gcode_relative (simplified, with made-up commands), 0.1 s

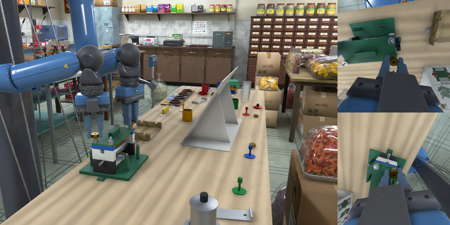R 312 -141 959, 0 0 -100, -89 -46 0, 23. L 367 9 959, 0 0 -100, 31 95 0, 23. Base. Camera 750 -898 1273, -25 93 -28, 96 27 1

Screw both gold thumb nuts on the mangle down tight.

T1 G91 G1 X0.0 Y0.0 Z0.0 A0.0 B0.0 C0.0 S0.2
T2 G91 G1 X0.0 Y0.0 Z0.0 A-0.1 B0.1 C-0.3 S0.2
